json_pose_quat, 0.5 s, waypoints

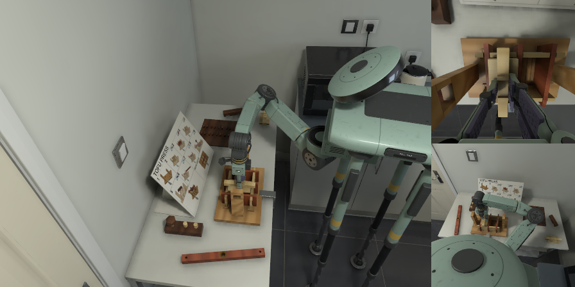R 529 189 134, 0 0 -100, 17 -99 0, 19. Base. Camera 259 1049 1227, 28 -67 -69, -94 -33 -7
{"arm": {"position": [0.529, 0.189, 0.134], "rotation": [0.000, -0.996, -0.086, -0.003], "gripper": 0.019}, "base": [0.000, 0.000, 0.000]}

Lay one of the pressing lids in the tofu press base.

{"arm": {"position": [0.529, 0.189, 0.114], "rotation": [0.001, -0.996, -0.086, -0.003], "gripper": 0.009}}
